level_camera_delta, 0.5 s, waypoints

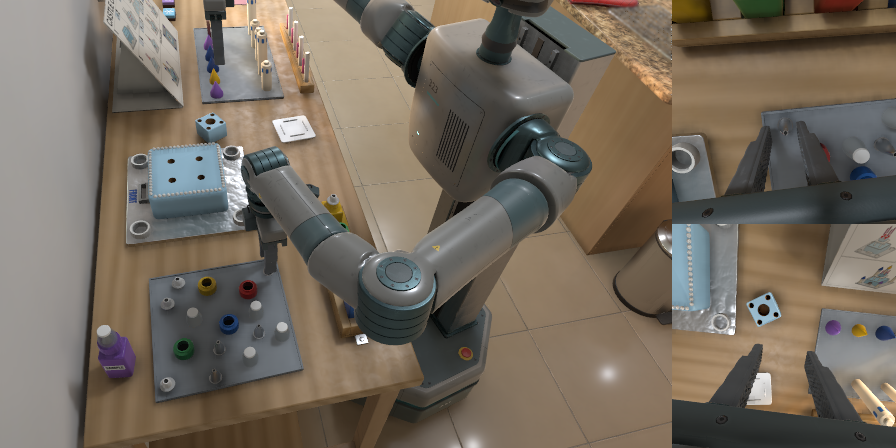R -231 699 1149, 0 100 0, -20 0 98, 56. L -67 870 642, 0 100 0, 32 0 -95, 33. Base. Camera 1767, 7 75 65, 100 -9 0

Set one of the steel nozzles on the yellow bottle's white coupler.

R500500500 L501525500500503500500
